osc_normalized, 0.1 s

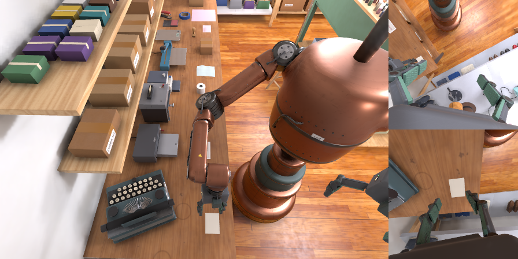R 643 -70 128, 15 10 -98, -79 61 -6, 75. L 459 240 477, 0 0 -100, 0 100 0, 138. Camera 851 53 1042, -40 -42 -81, -73 69 0

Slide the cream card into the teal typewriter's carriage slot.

[0.028, 0.064, -0.090, 0.035, 0.012, -0.051, -0.08, 0.000, 0.000, 0.000, 0.000, 0.000, 0.000, -1.00]
